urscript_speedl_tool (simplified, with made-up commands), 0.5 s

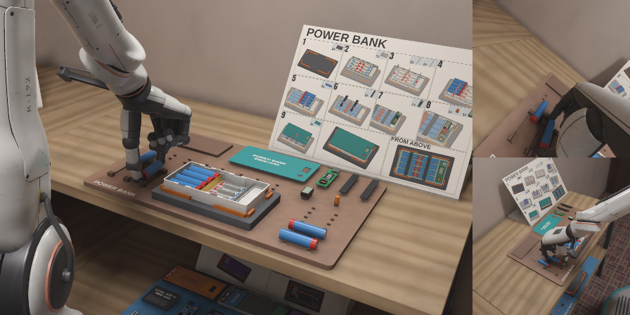R -154 494 1001, 0 100 0, 40 0 92, 41, tips 21 23 177, 21 110 178, 9 62 105, -14 57 93, -30 56 84. Camera 527, 2 43 90, 100 -4 0

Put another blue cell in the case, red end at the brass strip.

speedl(in_tool([0.001, -0.001, 0.000, 0.00, 0.00, 0.00]), a=5)
rq_move(211)
set_thumb([0.002, 0.013, -0.002])
set_index([0.002, -0.015, -0.002])
set_middle([0.000, -0.001, -0.009])
set_ring([0.000, 0.000, -0.007])
set_little([0.000, 0.001, -0.007])
